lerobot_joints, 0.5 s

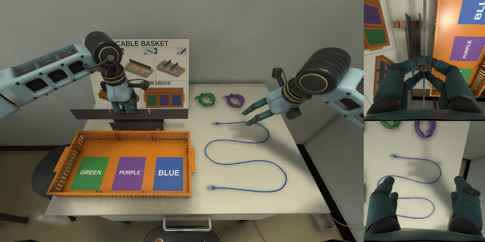R joints 52 66 -43 124 67 -96 128, 466 -278 927, 33 -4 -94, 16 -98 9, 112, tips 19 -66 131, 19 66 131, -19 66 131, -19 -66 131. L joints 85 44 -82 97 -93 94 -128, 500 184 904, 2 -1 -100, -100 0 -2, 0, tips 19 6 130, 19 -6 131, -19 -7 131, -19 6 130. Torso joints 625. Base. Head 0 52. Camera 129 0 1319, 62 0 -79, 0 -100 0
{"right_j1.pos": 52.0, "right_j2.pos": 66.0, "right_j3.pos": -43.5, "right_j4.pos": 123.9, "right_j5.pos": 67.4, "right_j6.pos": -96.0, "right_j7.pos": 127.6, "right_grip.pos": 100, "right_thumb_x.pos": 18.6, "right_thumb_y.pos": -66.0, "right_thumb_z.pos": 131.1, "right_index_x.pos": 18.6, "right_index_y.pos": 65.8, "right_index_z.pos": 131.2, "right_middle_x.pos": -18.6, "right_middle_y.pos": 65.8, "right_middle_z.pos": 131.2, "right_ring_x.pos": -18.6, "right_ring_y.pos": -65.8, "right_ring_z.pos": 131.2, "left_j1.pos": 85.4, "left_j2.pos": 44.4, "left_j3.pos": -82.0, "left_j4.pos": 97.0, "left_j5.pos": -93.4, "left_j6.pos": 93.9, "left_j7.pos": -127.9, "left_grip.pos": 0, "left_thumb_x.pos": 18.6, "left_thumb_y.pos": 5.8, "left_thumb_z.pos": 129.8, "left_index_x.pos": 18.6, "left_index_y.pos": -6.5, "left_index_z.pos": 130.5, "left_middle_x.pos": -18.6, "left_middle_y.pos": -6.5, "left_middle_z.pos": 130.5, "left_ring_x.pos": -18.6, "left_ring_y.pos": 5.8, "left_ring_z.pos": 130.3, "t1.pos": 625.3, "forward.pos": 0.0, "left.pos": 0.0, "turn_left.pos": 0.0, "pan.pos": 0.0, "tilt.pos": 51.7}

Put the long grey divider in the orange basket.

{"right_j1.pos": 52.2, "right_j2.pos": 65.7, "right_j3.pos": -43.5, "right_j4.pos": 123.6, "right_j5.pos": 67.4, "right_j6.pos": -96.2, "right_j7.pos": 127.5, "right_grip.pos": 100, "right_thumb_x.pos": 18.6, "right_thumb_y.pos": -65.8, "right_thumb_z.pos": 131.2, "right_index_x.pos": 18.6, "right_index_y.pos": 65.7, "right_index_z.pos": 131.2, "right_middle_x.pos": -18.6, "right_middle_y.pos": 65.7, "right_middle_z.pos": 131.2, "right_ring_x.pos": -18.6, "right_ring_y.pos": -65.7, "right_ring_z.pos": 131.2, "left_j1.pos": 83.2, "left_j2.pos": 55.5, "left_j3.pos": -84.3, "left_j4.pos": 118.4, "left_j5.pos": -92.8, "left_j6.pos": 90.5, "left_j7.pos": -117.9, "left_grip.pos": 0, "left_thumb_x.pos": 18.6, "left_thumb_y.pos": -17.3, "left_thumb_z.pos": 115.1, "left_index_x.pos": 18.6, "left_index_y.pos": 28.2, "left_index_z.pos": 103.4, "left_middle_x.pos": -18.6, "left_middle_y.pos": 27.9, "left_middle_z.pos": 103.8, "left_ring_x.pos": -18.6, "left_ring_y.pos": -27.6, "left_ring_z.pos": 103.8, "t1.pos": 624.2, "forward.pos": -0.1, "left.pos": 0.1, "turn_left.pos": 0.0, "pan.pos": -0.1, "tilt.pos": 51.7}
